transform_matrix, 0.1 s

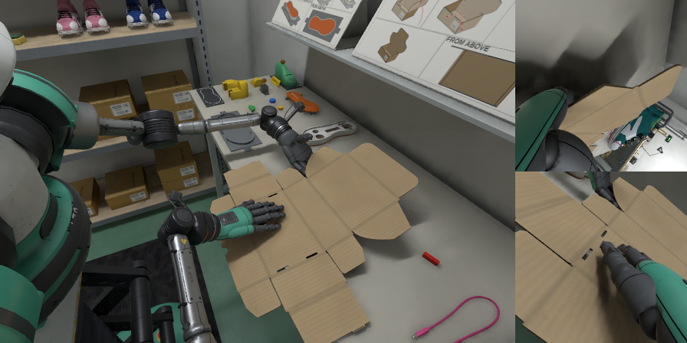R 420 51 803, 28 8 -96, 95 12 28, 32, tips 55 104 75, 27 144 96, 4 157 97, -18 148 94, -40 121 88. L 658 113 941, -1 -93 37, -36 35 87, 96, tips 15 12 123, 21 -107 124, 4 -107 125, -13 -107 122, -28 -104 102. Base. Camera 305 -367 1371, 27 72 -64, 92 -38 -4
right matrix: -0.143 0.951 0.275 0.420 0.989 0.124 0.085 0.051 0.046 0.284 -0.958 0.803; gripper: 0.032; thumb: 0.055 0.104 0.075; index: 0.027 0.144 0.096; middle: 0.004 0.157 0.097; ring: -0.018 0.148 0.094; little: -0.040 0.121 0.088
left matrix: 0.932 -0.362 -0.010 0.658 0.125 0.346 -0.930 0.113 0.340 0.866 0.368 0.941; gripper: 0.096; thumb: 0.015 0.012 0.123; index: 0.021 -0.107 0.124; middle: 0.004 -0.107 0.125; ring: -0.013 -0.107 0.122; little: -0.028 -0.104 0.102
base: 0.000 0.000 0.000

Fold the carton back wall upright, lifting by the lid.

right matrix: -0.143 0.958 0.249 0.418 0.988 0.125 0.086 0.050 0.051 0.258 -0.965 0.795; gripper: 0.029; thumb: 0.056 0.104 0.075; index: 0.027 0.143 0.098; middle: 0.004 0.152 0.103; ring: -0.018 0.144 0.098; little: -0.040 0.123 0.085
left matrix: 0.932 -0.363 -0.011 0.659 0.125 0.347 -0.930 0.113 0.341 0.865 0.369 0.942; index: 0.021 -0.106 0.124; middle: 0.004 -0.106 0.125
